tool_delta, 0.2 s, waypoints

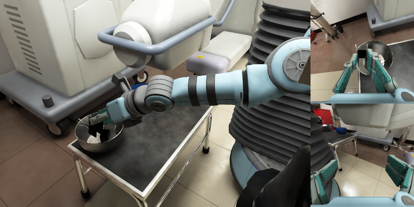R 521 433 883, -95 28 12, 11 -3 99, 120. L -157 376 446, -72 59 36, 59 27 76, 24. Camera 809, -1 59 81, 100 1 0

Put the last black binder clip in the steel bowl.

R500500500 L498498514504499500492
